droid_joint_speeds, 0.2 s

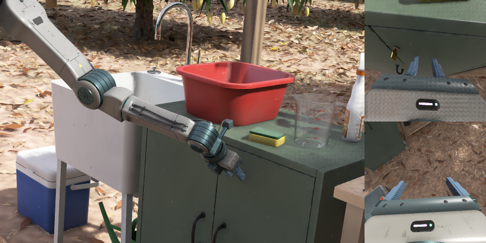R joints -3 31 104 63 -63 131, 538 -304 826, 51 54 -67, 76 -65 5, 110. L joints 45 23 33 -32 -69 -97, 684 682 813, 0 74 -67, 100 0 0, 34. Torso joints 780. Camera 1770 -623 1444, -69 67 -27, 68 73 8

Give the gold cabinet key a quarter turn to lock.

[0.00, 0.00, 0.00, 0.00, 0.00, 0.00, 0.00, 0.06, 0.03, -0.13, -0.01, 0.08, 0.01, 0.69, 0.000]
